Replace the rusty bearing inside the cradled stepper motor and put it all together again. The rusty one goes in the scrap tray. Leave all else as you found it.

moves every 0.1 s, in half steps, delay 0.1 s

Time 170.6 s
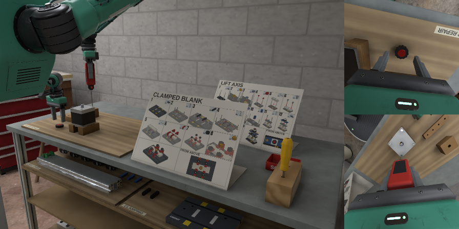C516 R398552592501600500461500592042e460460533 L349611600500600500416500555064e265515589

hold
hold
hold
hold
hold
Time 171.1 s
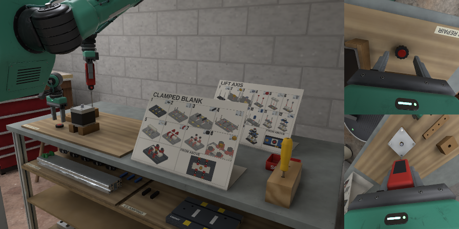C516 R398552592501600500461500592042e460460533 L349611599500600500416500555064e265515589

hold
hold
hold
hold
hold
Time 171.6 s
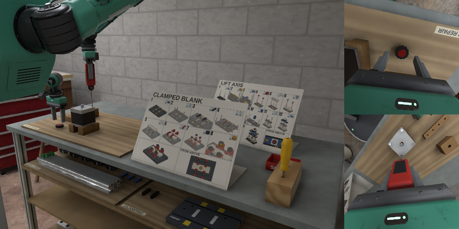C516 R398552592501600500461500592042e460460533 L349611599500600500416500555064e265515589

hold
hold
hold
hold
hold
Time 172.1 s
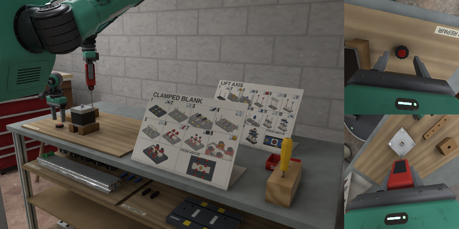C516 R398552592500600500460500591042e460460533 L349611599500600500416500555064e265515589

R502508498
R502500498
R502496498500498500500
R501490496500492500500
R497474495
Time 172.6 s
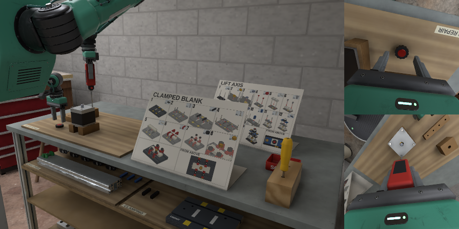C516 R398552592500600500458501591042e460460532 L349611600500600500416500555064e265515589

R486458493
R460466486500502500500
R434484482500504500500e456490516
R420494479500506500500e443492521
R418496479e443494521
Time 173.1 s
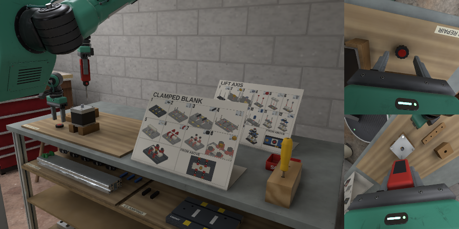C516 R388546589501600500458500591042e452456534 L349611600500600500416500555064e265515589

R430500481500504500500e451500519
R452502486e464504514
R475502491500502502500
hold
hold
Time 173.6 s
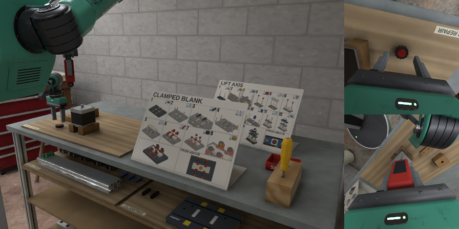C516 R374547586500600500461500592042e444456537 L349611600500600500416500555064e265515589

hold
R500504498 L499516496
R500512498 L497534495
R500522498 L499538496500502500500
R502526498 L502532498
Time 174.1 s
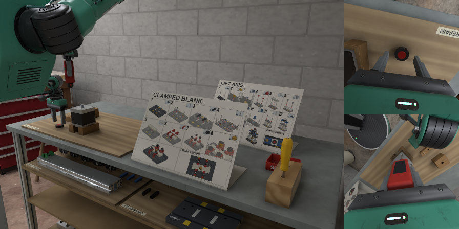C516 R374549587500600500461500592042e444457537 L348615599500600500416500555064e266518589

R502524498 L502518498
R501522496
R501524496502500500500
L500500500
hold
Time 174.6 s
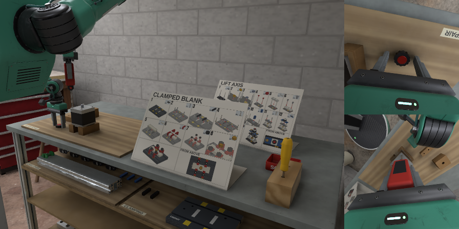C516 R374551587500600501461500592042e444459538 L348619599500600500417500555064e267519589

hold
R501524496500500500500
hold
hold
hold
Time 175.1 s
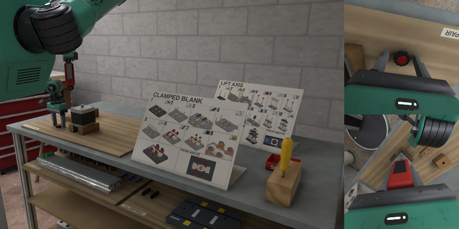C516 R374552587500600500461500592042e443459538 L349619599500600500417500555064e267519589

hold
hold
hold
hold
hold
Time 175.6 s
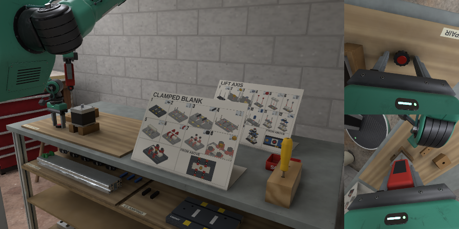C516 R374552587500600500461500592042e443459538 L348619599500600500417500555064e267519589

hold
hold
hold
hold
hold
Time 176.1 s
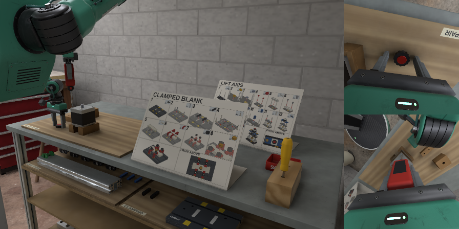C516 R374552587500600500461500592042e443459538 L348619599500600500417500555064e267519589

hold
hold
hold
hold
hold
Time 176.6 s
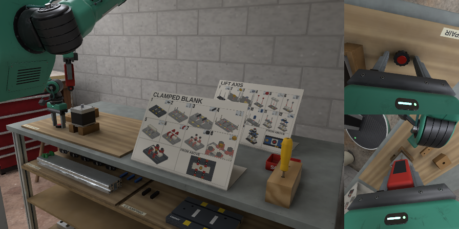C516 R374552587500600500461500592042e443459538 L348619599500600500417500555064e267519589

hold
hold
R502508498
R502500498
R502496498500498500500
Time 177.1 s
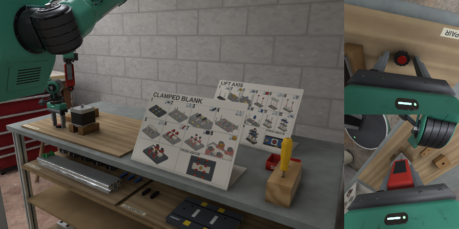C516 R374552587500600500460500592042e444459538 L348619599500600500417500555064e267519589

R503492497500492500500
R506474501
R513458511
R526466535502504500500
R541486556500506500500e503516505
